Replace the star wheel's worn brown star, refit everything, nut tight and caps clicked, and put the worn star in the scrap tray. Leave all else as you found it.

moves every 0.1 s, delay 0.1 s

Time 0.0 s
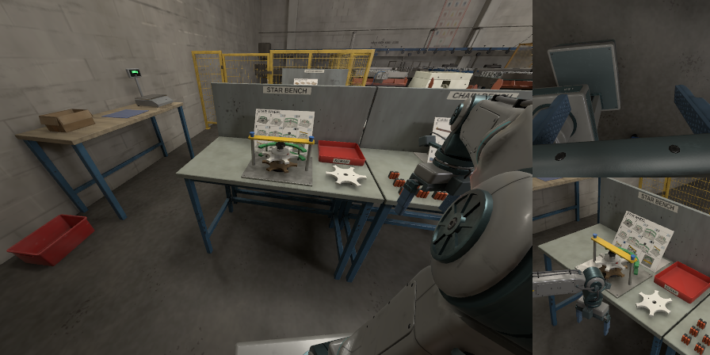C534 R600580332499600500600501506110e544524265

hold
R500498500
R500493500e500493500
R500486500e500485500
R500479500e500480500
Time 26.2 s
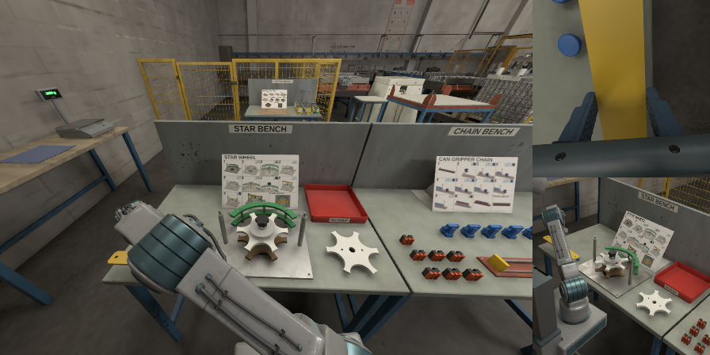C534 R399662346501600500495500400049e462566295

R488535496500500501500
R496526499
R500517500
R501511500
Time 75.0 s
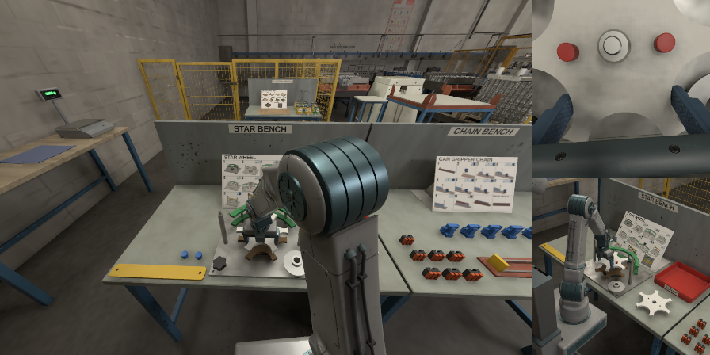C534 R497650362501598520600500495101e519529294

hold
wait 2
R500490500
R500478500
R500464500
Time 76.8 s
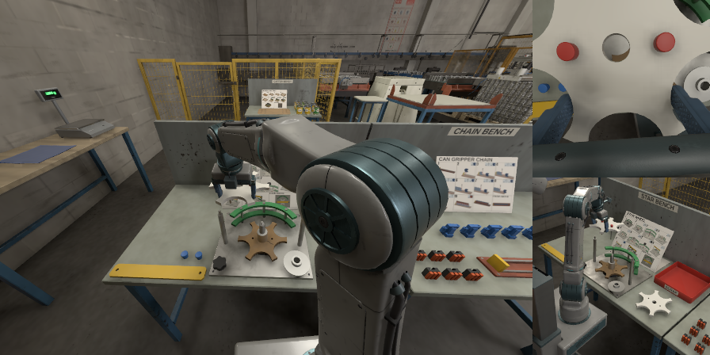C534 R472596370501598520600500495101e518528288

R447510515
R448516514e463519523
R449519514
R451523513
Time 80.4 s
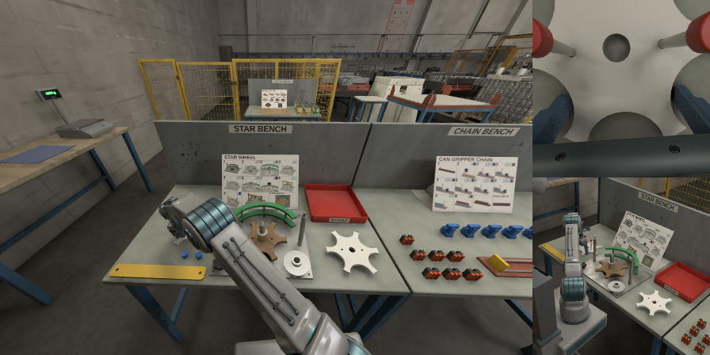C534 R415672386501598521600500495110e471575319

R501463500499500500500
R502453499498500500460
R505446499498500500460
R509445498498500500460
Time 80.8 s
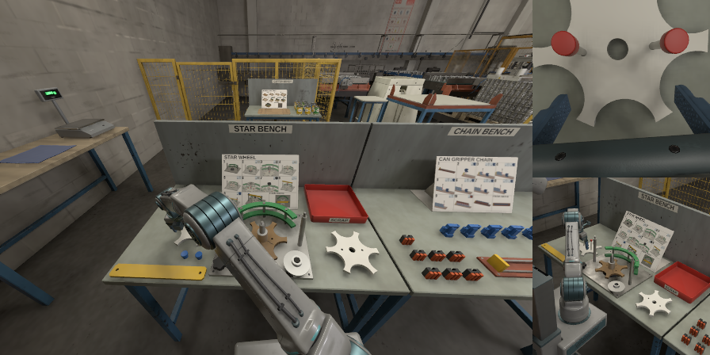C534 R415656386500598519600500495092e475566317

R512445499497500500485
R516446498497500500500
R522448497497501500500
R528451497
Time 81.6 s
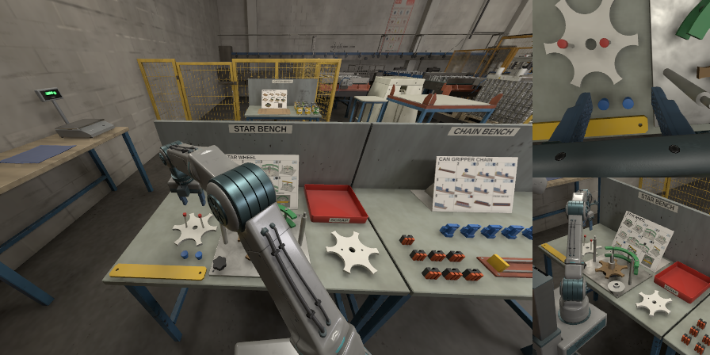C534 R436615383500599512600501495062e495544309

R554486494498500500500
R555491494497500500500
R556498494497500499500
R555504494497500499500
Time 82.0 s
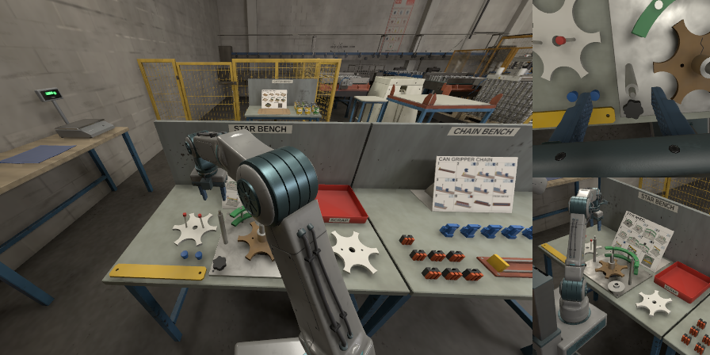C534 R459609380500600509600501495062e509535302

R555510494497500500500
R554516494
R549526494498500500500
R542534495497500500500
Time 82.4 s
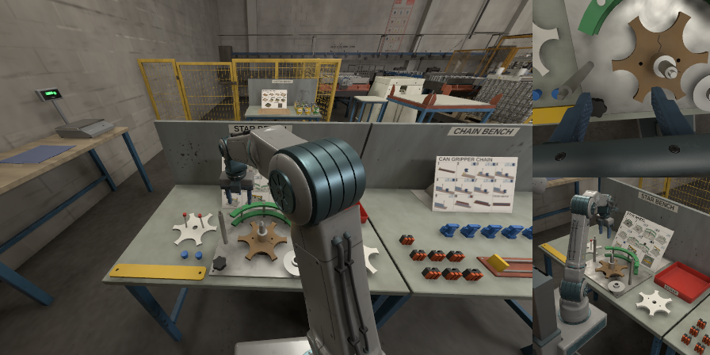C534 R483615377500600506600501495062e519530298

R534542497497500499500
R526548497498500499500
R516552497498500500500
R509551498498500500500
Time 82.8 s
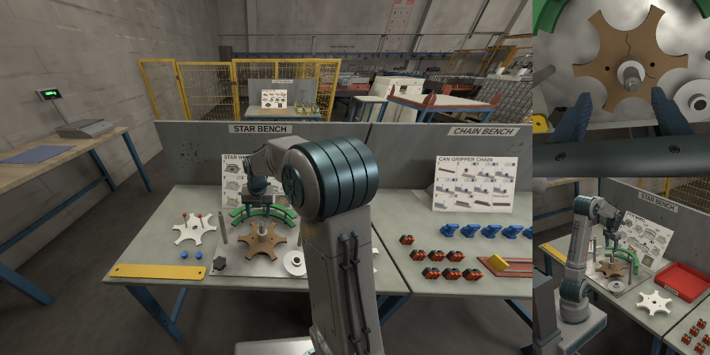C534 R497637376500600502600500495062e520532303

R505544500498500500500
R502534500
R500523500
R500514499
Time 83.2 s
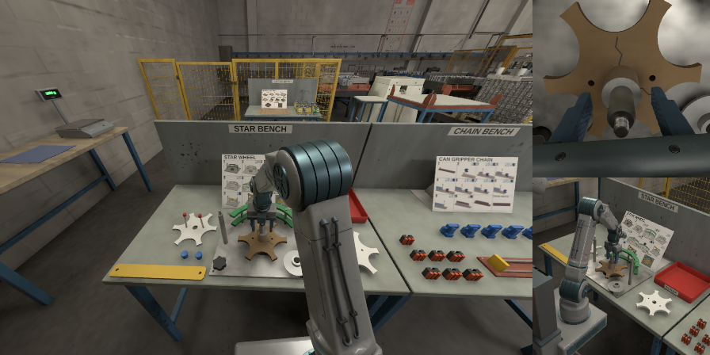C534 R498652375500600499600500495062e517537311

R500506500
R500502500
hold
R500500500500500500470
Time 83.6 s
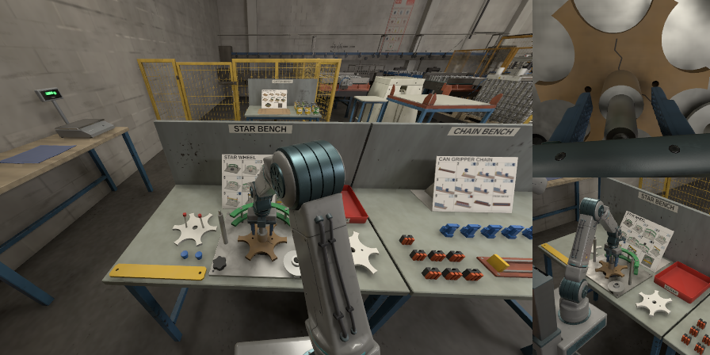C534 R498654375500600500600500495062e517538312

hold
hold
hold
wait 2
R500490500
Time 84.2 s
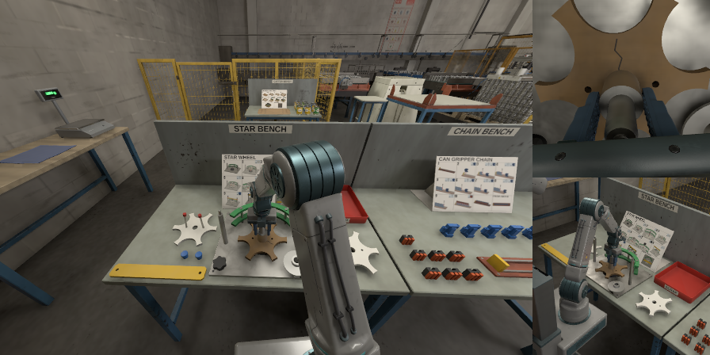C534 R498654375500600500600500495043e517538312

R500479500
R500466500
R500459500
R500455500
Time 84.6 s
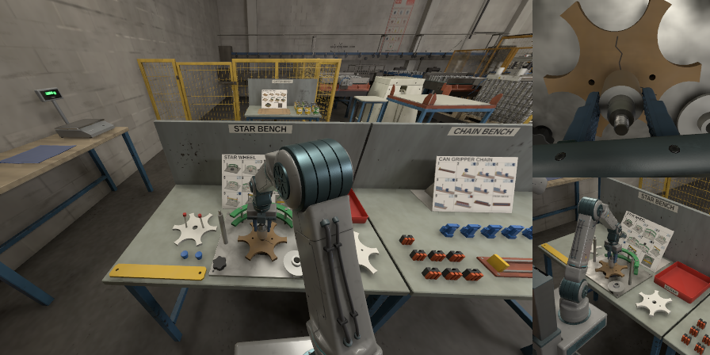C534 R498644375500600500600500495043e519534306

R501455500
R503458501
R508464502
R522477507
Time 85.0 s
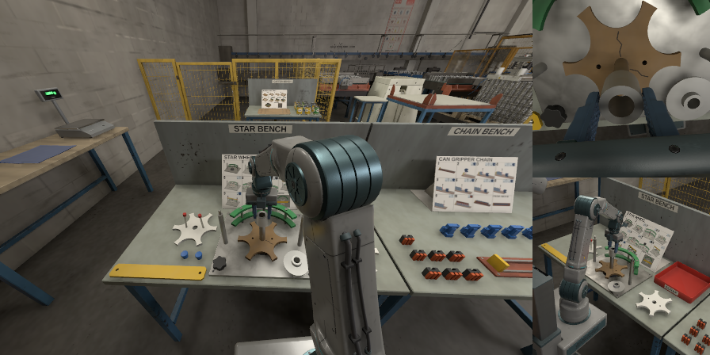C534 R499625376500600500600500496043e523530299

R536490511
R545503514
R549511515
R550516516
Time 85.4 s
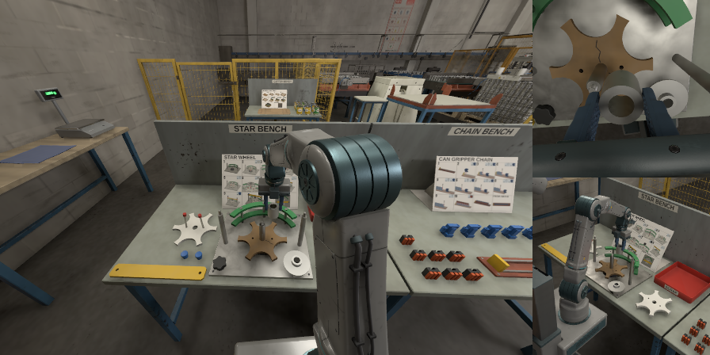C534 R514623380499600500600501495043e527530301

R549519515
R548522515
R548523515
R546526515
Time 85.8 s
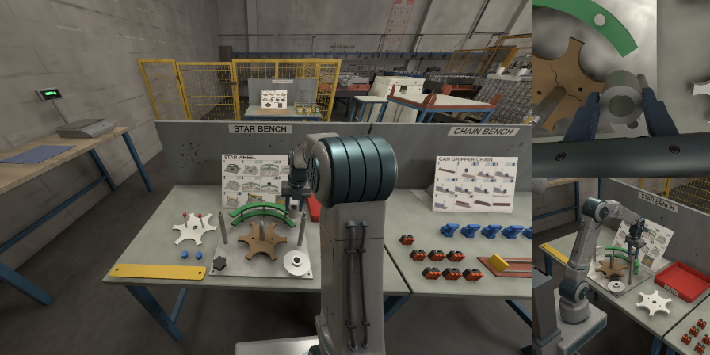C534 R538633387499600500600501496043e532534310

R544529513
R540534512
R536538511
R529543509
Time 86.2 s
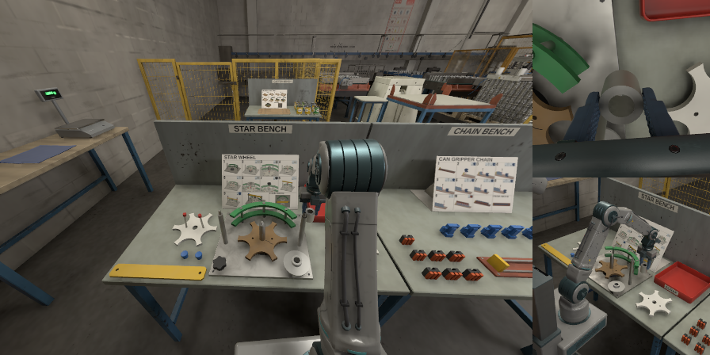C534 R555647393499600499600501496043e538541321

R520545506
R511538503e503517521
R504528501
R500518500
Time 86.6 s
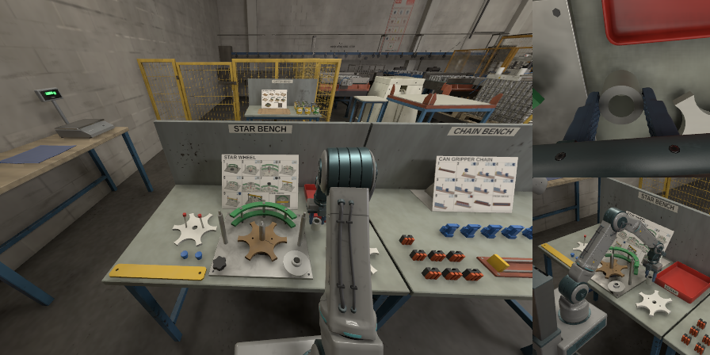C534 R561664395500600500600500496043e541549330

R500512499
R500505500
hold
hold
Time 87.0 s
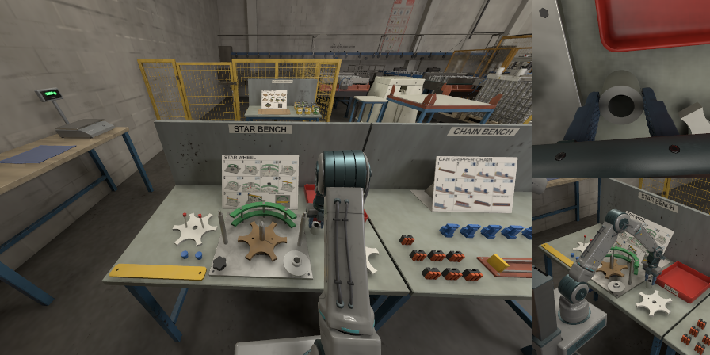C534 R561666395500600500600500496043e541550332

R500500500
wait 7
R500500500500500500514
hold
hold
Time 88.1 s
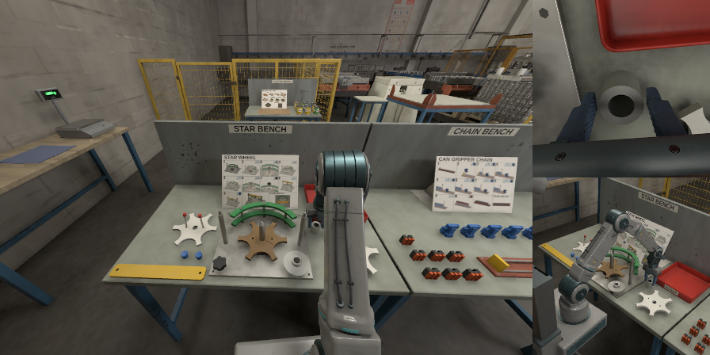C534 R561666395500600500600500496057e541550332

hold
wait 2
R500491500
R500481499
R499466499501500500500
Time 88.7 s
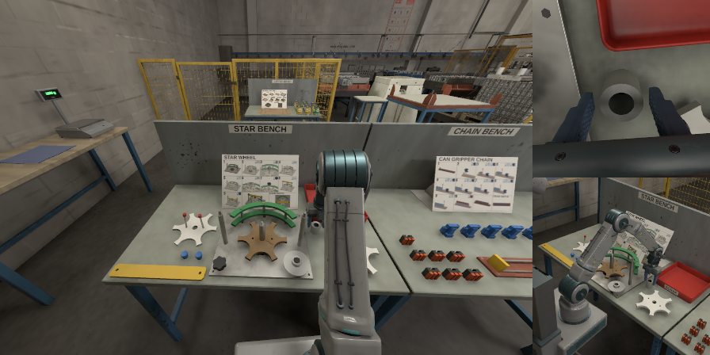C534 R561661394500600500600500495057e541548330

R498455499502500500540
R495447498502500500540
R492446496502500500540
R487447494502500499514
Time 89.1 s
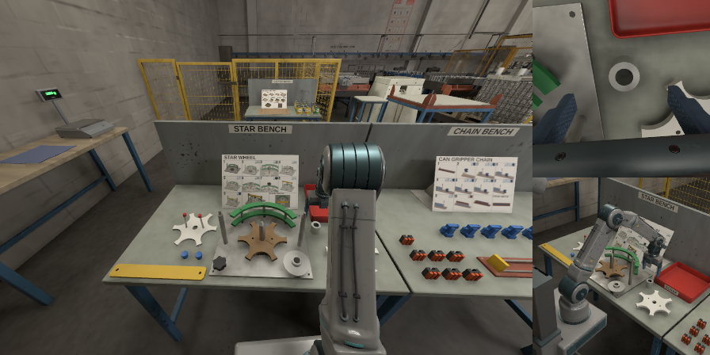C534 R559641394500600503600501495105e539539318

R483449491502500499500
R475454488503500500500
R469460484
R462469480502500500500
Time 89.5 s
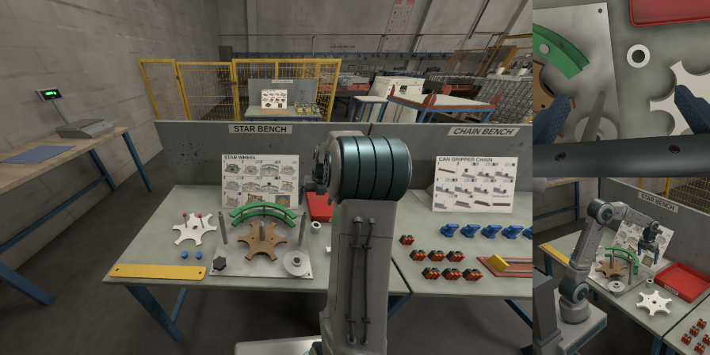C534 R549621389500600507600500495110e535531304

R456478478502500500500
R453488475502500500500
R452496475502500500500
R452503475503500500500
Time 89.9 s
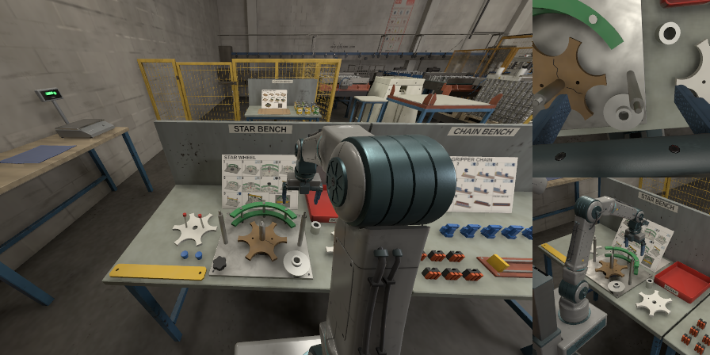C534 R527615377501599511600500495110e532526290

R452510475503500500500
R454518476502500501500
R457525479502500501500
R463533482502500500500
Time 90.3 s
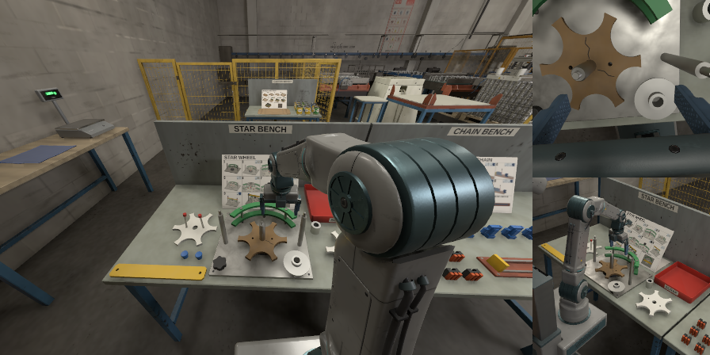C534 R510622369501599515600500495110e530525284

R469541484502500500500
R476547488503500500500
R483551492503499501500
R489553495502499501500
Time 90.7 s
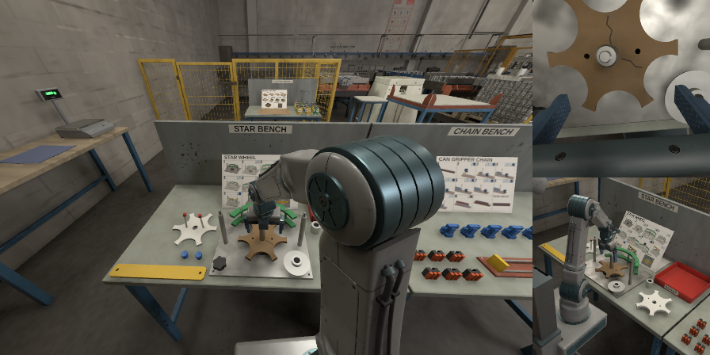C534 R499642363501598519600500495110e524527291

R494551497502500500500
R498542498
R500532499
R501522500
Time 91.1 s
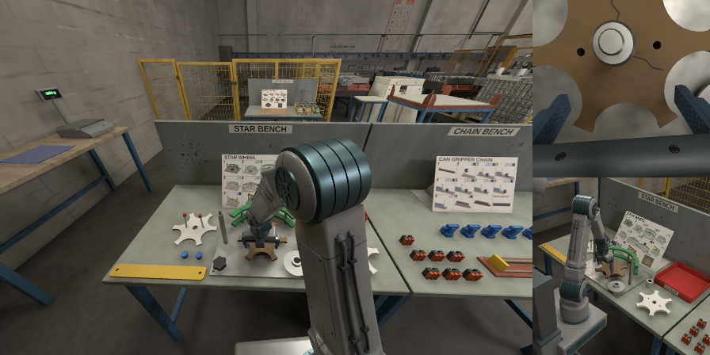C534 R497662362501598520600500495110e517533302

R500515500
R500508500
hold
hold
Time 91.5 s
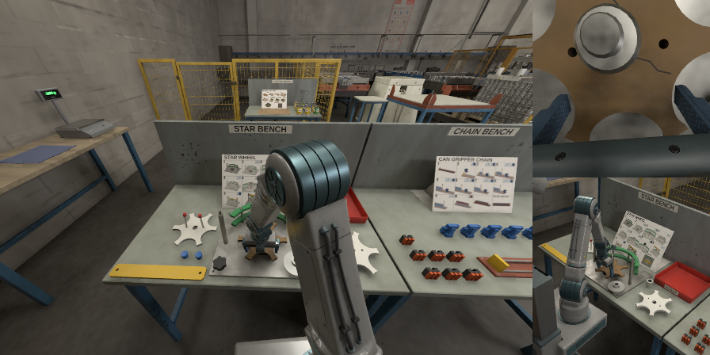C534 R497665363501598520600500495110e515534305

hold
R500500499500500500480
hold
hold
hold
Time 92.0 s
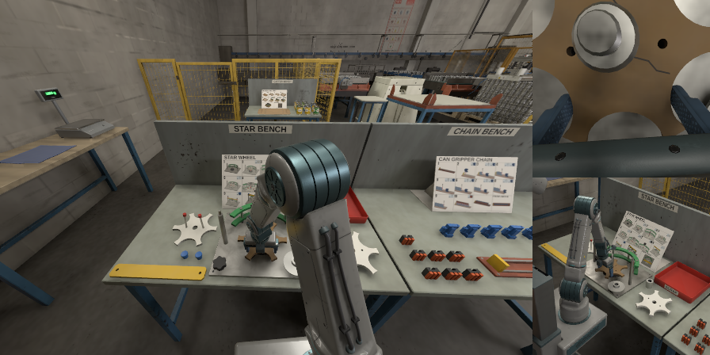C534 R497665362501598520600500495101e515534305

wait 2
R500489501
R500477501
R500464500
R500457500
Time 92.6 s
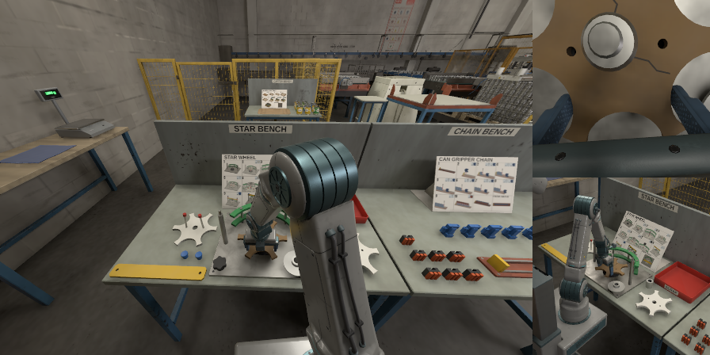C534 R497656362501598520600500495101e519531299

R500452500
R501452501
R501452501
R503451502
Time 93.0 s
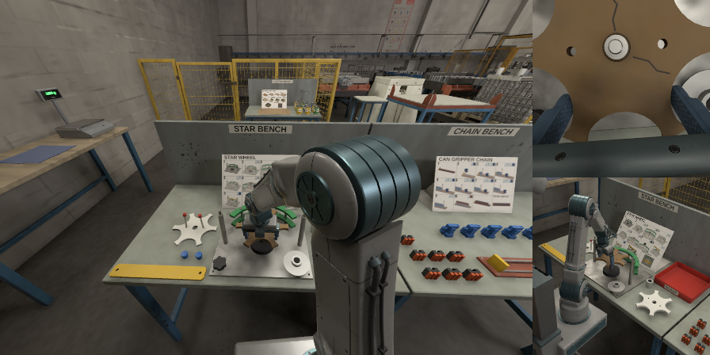C534 R498639362501598520600500495101e526526286

R510450506501500500500
R520452511
R532462518
R542474523
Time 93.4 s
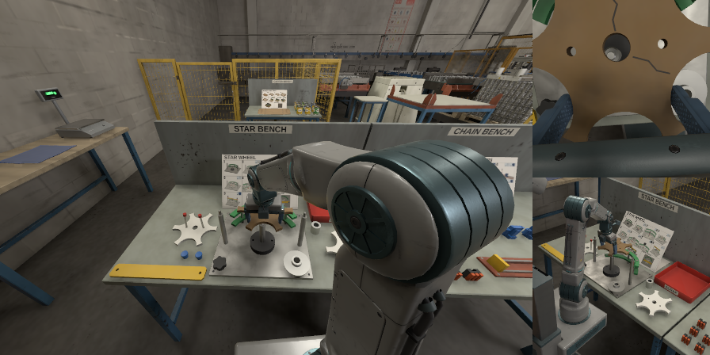C534 R506616367500598521600500496101e531524279

R548488526
R550498527
R550505528
R550508528
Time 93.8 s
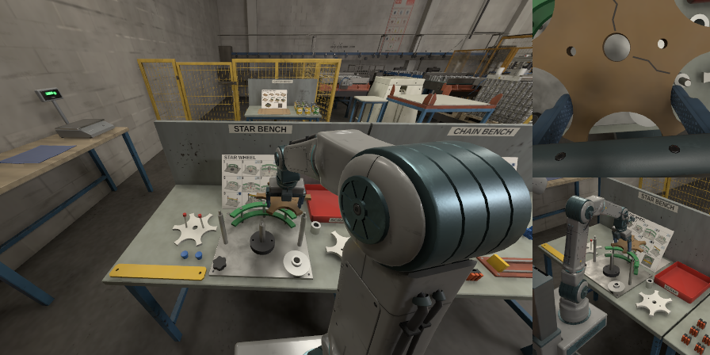C534 R524614377500598520600501496101e533525284

R550512527
R549514527
R548516526
R548518526
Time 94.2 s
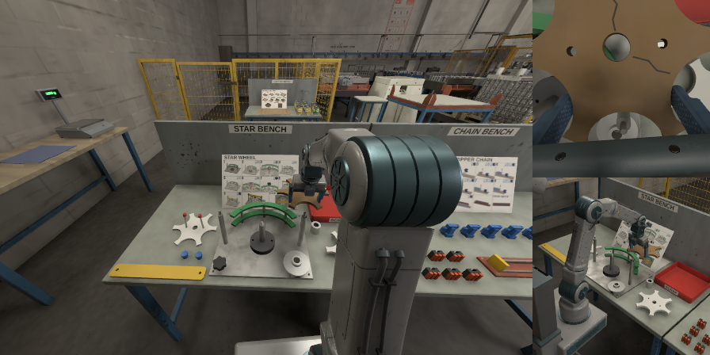C534 R545620388500598520600501496101e535529297

R548519526
R547520526
R546521525
R546522524
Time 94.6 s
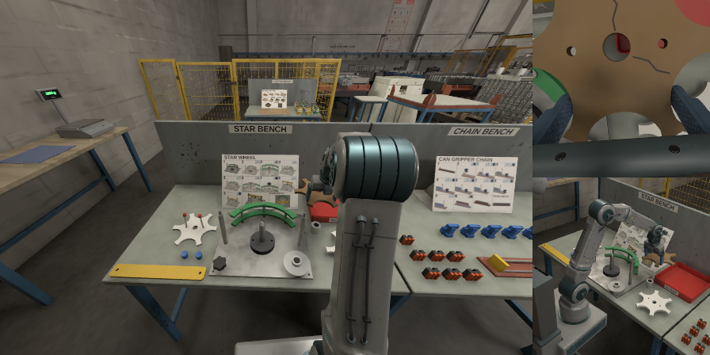C534 R565628399500598520600501496101e541536313

R545524524
R543528524
R540533522
R534535519e519529529
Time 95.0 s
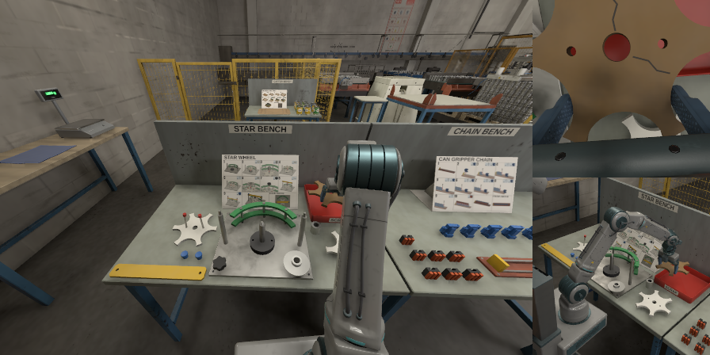C534 R587642410500598520600500496101e551547327

R522532512
R510525506
R503513502
hold
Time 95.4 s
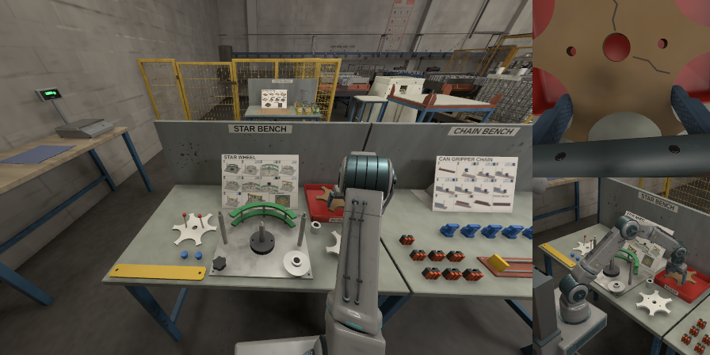C534 R593653414501598520600500496101e555554333

hold
hold
hold
hold
R501500508
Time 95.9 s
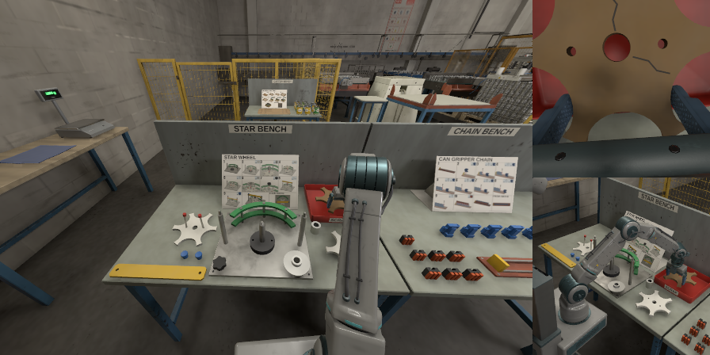C534 R593653414501598521600500496101e555554333

R503502518
R504507527
R504513529
R503524520
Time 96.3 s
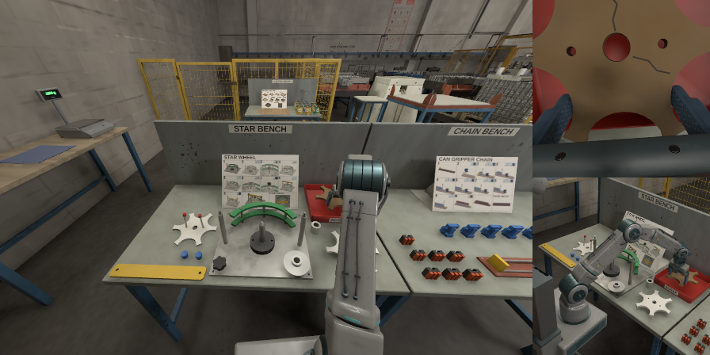C534 R594655422501598520600500496101e557563340

R501534509
R500534502
R499527500
R500518500
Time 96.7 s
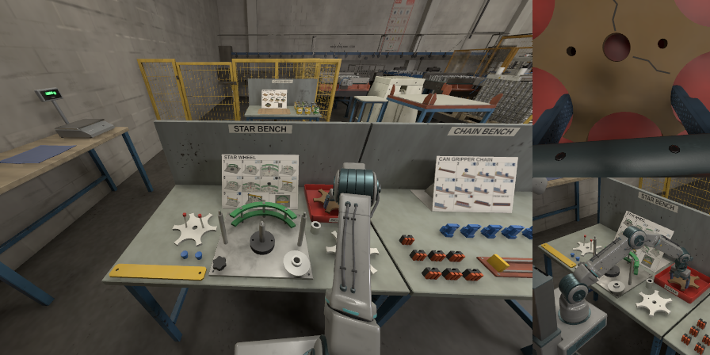C534 R595670426501598520600500496101e559571345

R500511500
R500505500
R500502499
hold
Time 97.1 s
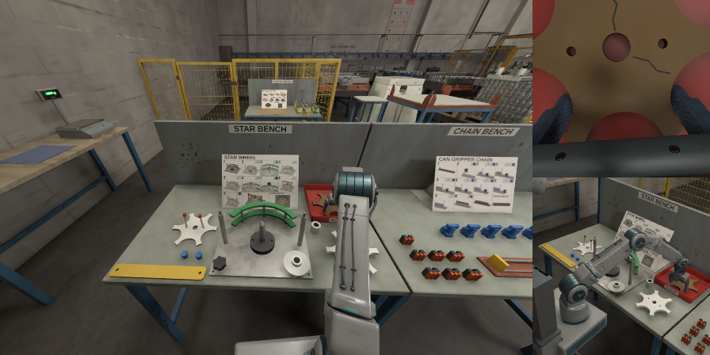C534 R595672426501598521600500496101e559572346

hold
R500499500
hold
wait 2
R500500500500500500510
